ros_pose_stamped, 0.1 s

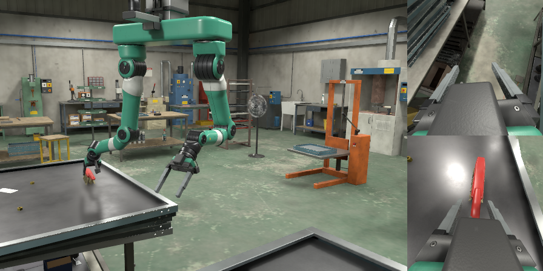R -78 -601 200, -36 -62 -70, -86 51 0, 58. L 274 200 336, 75 0 -66, 0 -100 0, 80. Base. Camera 1186 885 723, -85 -50 -16, -51 86 1
right_pose: {position: {x: -0.0783, y: -0.6014, z: 0.2005}, orientation: {x: 0.457, y: -0.800, z: 0.192, w: 0.338}}
right_gripper: {position: 0.0580}
left_pose: {position: {x: 0.2742, y: 0.2001, z: 0.3363}, orientation: {x: 0.910, y: 0.000, z: 0.414, w: 0.001}}
left_gripper: {position: 0.0800}
base: {forward: 0.0000, left: 0.0000, turn_left: 0.000}

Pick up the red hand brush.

right_pose: {position: {x: -0.0792, y: -0.5967, z: 0.1756}, orientation: {x: 0.446, y: -0.810, z: 0.184, w: 0.333}}
left_pose: {position: {x: 0.2743, y: 0.2000, z: 0.3359}, orientation: {x: 0.910, y: 0.000, z: 0.414, w: 0.001}}
base: {forward: -0.0002, left: 0.0000, turn_left: 0.000}
